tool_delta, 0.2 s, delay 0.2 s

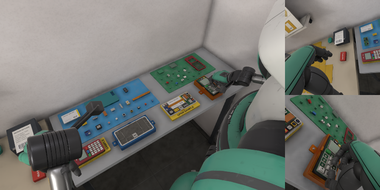R 345 775 709, 7 99 15, -54 -9 84, 4, tips 18 33 106, 18 61 108, 6 43 74, -10 40 66, -21 39 59. L -218 472 211, 0 100 0, 83 0 -56, 96, tips 15 12 123, 21 -106 124, 4 -106 125, -12 -107 122, -28 -104 102. Base. Camera 812, -3 75 66, 100 3 0

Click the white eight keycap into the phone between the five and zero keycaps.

R500500505500499500499t500502500i500497500m500501501r500500500l500500500 L500500500 B500500500
